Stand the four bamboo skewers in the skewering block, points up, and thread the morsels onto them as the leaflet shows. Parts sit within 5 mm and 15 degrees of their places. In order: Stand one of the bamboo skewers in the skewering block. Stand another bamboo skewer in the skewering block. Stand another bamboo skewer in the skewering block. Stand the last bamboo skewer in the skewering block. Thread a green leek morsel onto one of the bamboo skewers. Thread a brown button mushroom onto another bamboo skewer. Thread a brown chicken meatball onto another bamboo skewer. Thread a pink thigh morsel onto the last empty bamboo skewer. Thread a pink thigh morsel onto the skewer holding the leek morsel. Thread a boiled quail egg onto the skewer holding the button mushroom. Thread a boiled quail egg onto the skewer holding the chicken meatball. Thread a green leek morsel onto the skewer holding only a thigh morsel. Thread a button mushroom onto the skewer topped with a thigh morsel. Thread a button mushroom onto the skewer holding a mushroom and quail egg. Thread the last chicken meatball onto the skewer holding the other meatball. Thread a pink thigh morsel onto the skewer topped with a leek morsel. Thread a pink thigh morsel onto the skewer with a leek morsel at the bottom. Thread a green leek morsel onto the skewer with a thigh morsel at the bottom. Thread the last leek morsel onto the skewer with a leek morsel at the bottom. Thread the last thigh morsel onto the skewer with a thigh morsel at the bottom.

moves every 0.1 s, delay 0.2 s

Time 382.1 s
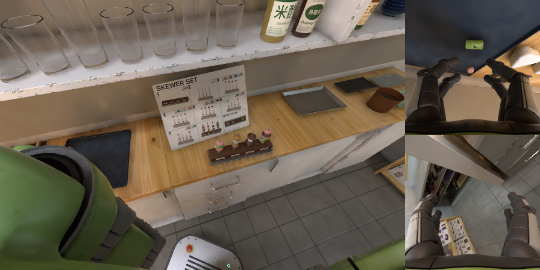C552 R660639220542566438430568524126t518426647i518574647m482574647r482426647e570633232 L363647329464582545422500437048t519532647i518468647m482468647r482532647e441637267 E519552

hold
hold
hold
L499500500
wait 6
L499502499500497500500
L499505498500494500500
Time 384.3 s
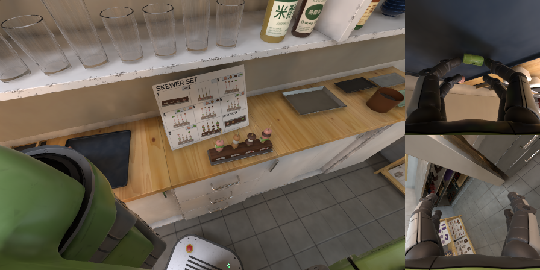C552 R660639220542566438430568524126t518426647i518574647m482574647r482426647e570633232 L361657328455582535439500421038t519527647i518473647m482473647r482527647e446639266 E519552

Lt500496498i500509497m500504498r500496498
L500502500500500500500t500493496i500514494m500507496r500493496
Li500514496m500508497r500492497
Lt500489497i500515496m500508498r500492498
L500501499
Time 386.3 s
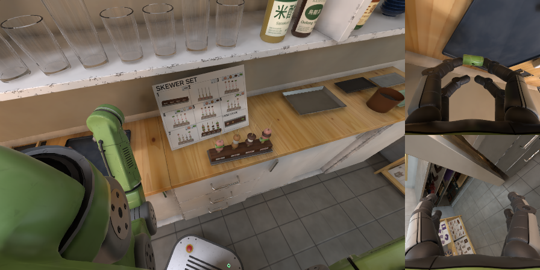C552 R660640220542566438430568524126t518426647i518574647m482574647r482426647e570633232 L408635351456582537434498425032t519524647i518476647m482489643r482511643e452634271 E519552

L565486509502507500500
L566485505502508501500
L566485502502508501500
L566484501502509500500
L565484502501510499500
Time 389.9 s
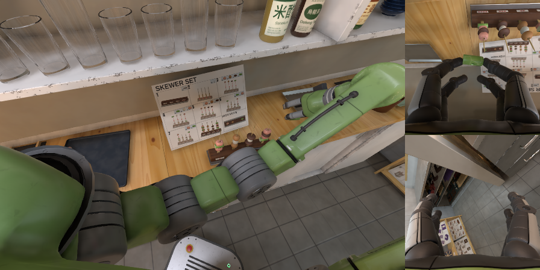C552 R660640220542566438430567524126t518426647i518574647m482574647r482426647e569633232 L578599350489582556402500481033t519524647i518476647m482483645r482517645e525587288 E519552

B498501504
B490506517
L497498499 B480512535
B470517552
B465519562
B462521566
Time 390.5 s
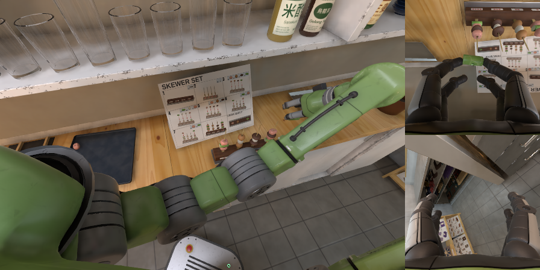C553 R658641219542566438430567524126t518426647i518574647m482574647r482426647e566633231 L577599350489582556402499481033t519524647i518475647m482483645r482517645e522587286 E519552

B464520563
B469517553
B478512539
B489506520
hold
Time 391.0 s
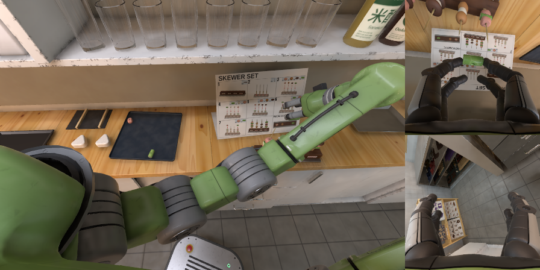C552 R661639220543566438431568524126t518426647i518574647m482574647r482426647e571633232 L579598350490582556402501481033t519524647i518476647m482483645r482517645e527587288 E520552

hold
hold
hold
hold
hold
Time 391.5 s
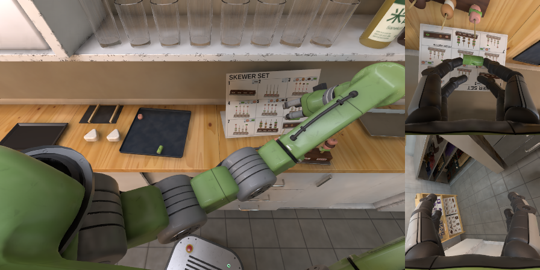C552 R660640220542566438430567524126t518426647i518574647m482574647r482426647e569633232 L578599350489582556402500481033t519524647i518476647m482483645r482517645e524587287 E519552

hold
hold
hold
hold
L497506499
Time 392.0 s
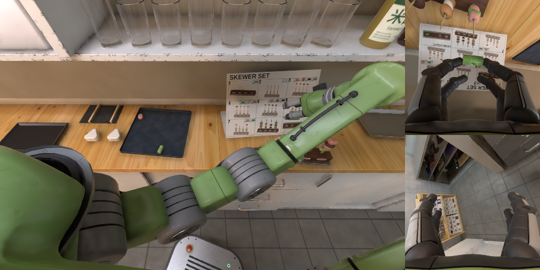C552 R660640220542566438430568524126t518426647i518574647m482574647r482426647e569633232 L578598350489582556402500481033t519524647i518476647m482483645r482517645e525587288 E519552

L496514499
L496517499500499500500
L497514500
L498510499
L498507499
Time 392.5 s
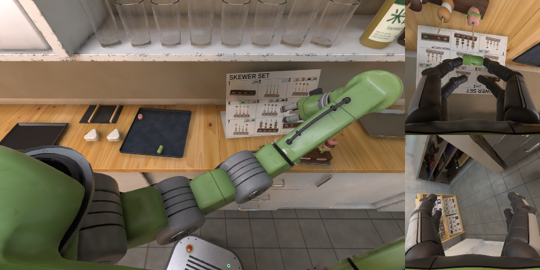C552 R660640220542566438430568524126t518426647i518574647m482574647r482426647e569633232 L578603350489582556402500481033t519524647i518476647m482483645r482517645e524591287 E519552

hold
hold
hold
hold
L498499500
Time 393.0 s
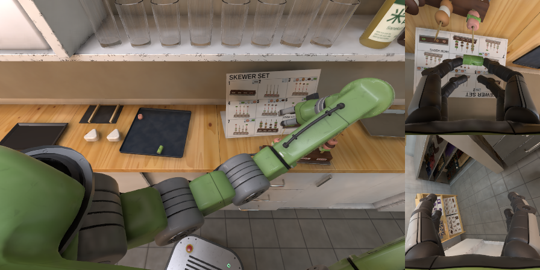C552 R660640220542566438430567524126t518426647i518574647m482574647r482426647e569633232 L578607350489582556402500480033t519524647i518476647m482483645r482517645e523593287 E519552

hold
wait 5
L498503500
L498506501
L499509501
L499509500
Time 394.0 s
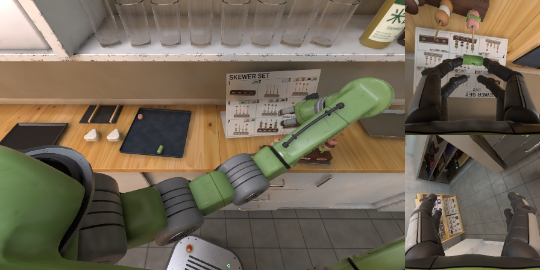C552 R660640220542566438430567524126t518426647i518574647m482574647r482426647e569633232 L577607351489582556402500480033t519524647i518476647m482483645r482517645e523594287 E519552

L498508500
L498505499
L498504499
L498504499
hold
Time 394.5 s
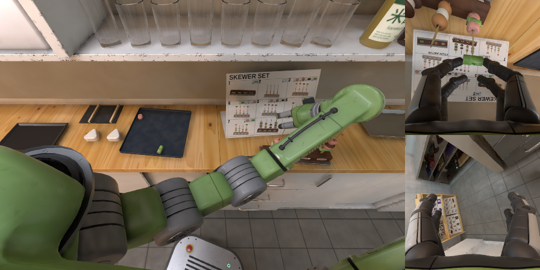C552 R660640220542566438430567524126t518426647i518574647m482574647r482426647e569633232 L577612351489582556402500480033t519524647i518476647m482483645r482517645e523597287 E519552

hold
hold
L499506499
L499513498
L499522497
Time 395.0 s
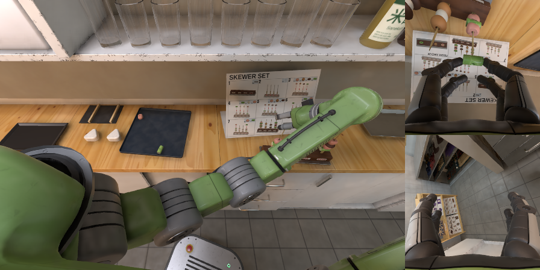C552 R660640220542566438430567524126t518426647i518574647m482574647r482426647e569633232 L577613351489582556402500480033t519524647i518476647m482483645r482517645e522597287 E519552

L499526497
L499527497
L498523498t500496499i500506499
L498515499t500499500i500502500
L499509499t500501500i500499500
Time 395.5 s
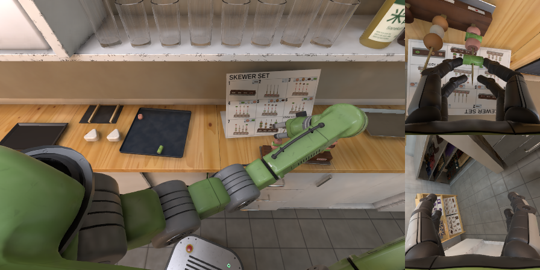C552 R660640220542566438430567524126t518426647i518574647m482574647r482426647e569633232 L578625350488582556402500480033t519524647i518475647m482483645r482517645e520604286 E519552

L499504499t500501500i500499500m500498500r500502500
Lt500502500i500498500m500497500r500503500
Lt500503500i500498500m500496500r500504500
Lt500505500i500495500m500492501r500508501
Li500496499m500491501r500509501
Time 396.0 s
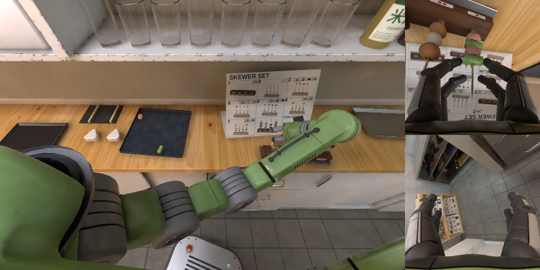C552 R660640220542566438430567524126t518426647i518574647m482574647r482426647e569633232 L578629350489582556402500480037t519526647i518473647m482481645r482519645e519607285 E519552

Lm500492501r500508501
L499499497m500495501r500505501
L501495488m500497501r500503501
L503492478t500496499i500503500m500501501r500499501
L502489469500501500500t500494499i500505500m500504500r500496500
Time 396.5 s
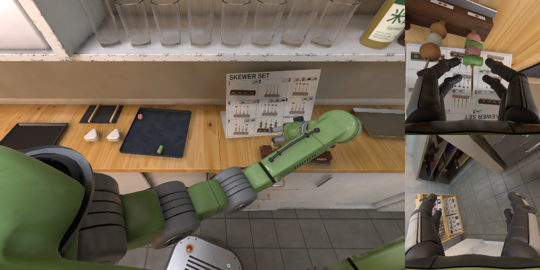C552 R660640220542566438430567524126t518426647i518574647m482574647r482426647e569633232 L578629349489582556402500480045t519531647i518469646m482471646r482529646e519607285 E519552

L498490465500502500500m500505500r500495500
L486495470500503500500t500496500i500504500m500505500r500495500
L472501480499503500500t500498500
L456505492499505500500t500495499i500508498m500508498r500492498
L445508501499506500500t499500500i500501500m500501500r500499500
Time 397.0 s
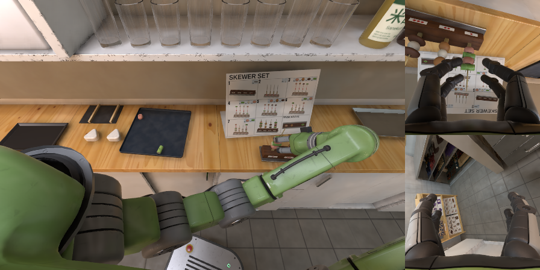C552 R659640220542566438430567524126t518426647i518574647m482574647r482426647e569633232 L575626335491582557401501484034t519524646i518474646m482475646r482525646e517609278 E519552

L438510509499506500500t500496499i500505499m500505499r500495499
L436511514499506500500t500502501i500498501m500497501r500503501
L436511516499506500500
L435510517499506500500t500502501
L435509517499506500500
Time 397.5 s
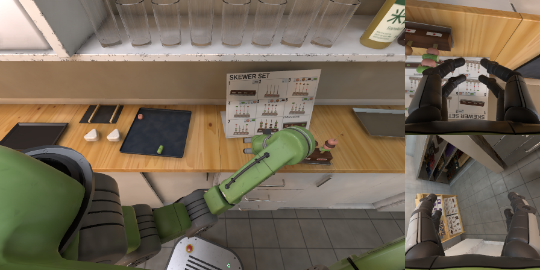C552 R660640220542566438430568524126t518426647i518574647m482574647r482426647e570633232 L547630337500583556400502496028t518522646i518478646m482479646r482521646e496624275 E519552

L434509516500506500500
L435509516500505501500
L434509515500505501500
L435509514500505501500
L435508513500505501500
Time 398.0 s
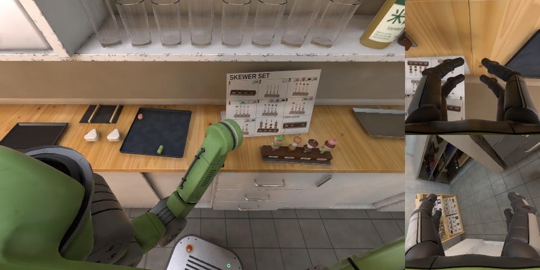C552 R660640220542566438430567524126t518426647i518574647m482574647r482426647e570633232 L515635346507583555400503507030t518523647i518477646m482477646r482523646e473635272 E519552

L435508512500505501500
L435508511501505501500
L435509510501505501500
L435509508501505502500
L440508506502504502500
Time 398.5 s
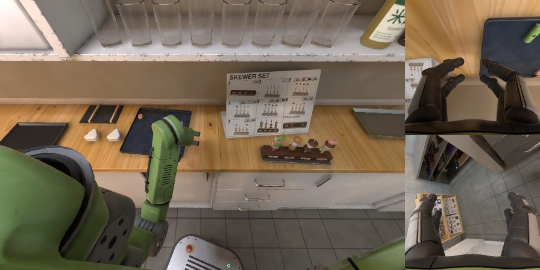C552 R660640220542566438430567524126t518426647i518574647m482574647r482426647e570633232 L481640353513583554402503518030t518523647i518477646m482477646r482523646e460639265 E519552

L448508504502504502500
L459509502501503501500
L470510500501502501500
L483510499
L494509499
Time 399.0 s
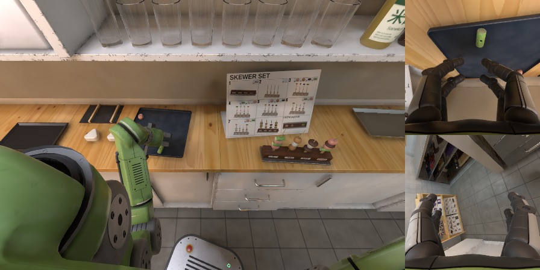C552 R660640220542566438430568524126t518426647i518574647m482574647r482426647e570633232 L455644356516582555403501526030t518523647i518477646m482477646r482523646e456640262 E519552

L499506499
hold
hold
hold
hold
hold
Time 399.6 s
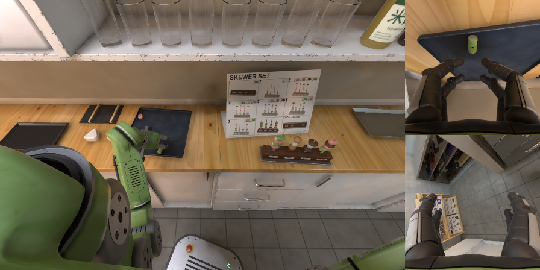C552 R660640220542566438430568524126t518426647i518574647m482574647r482426647e570633232 L452648356515582555404500526030t518523647i518477646m482477646r482523646e457641260 E519552

L500500499
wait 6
L500508500
L500517500501500500500
L500521500
L500519499t500497500i500502500m500502500r500498500
L500514499t500491500i500508500m500508500r500492500
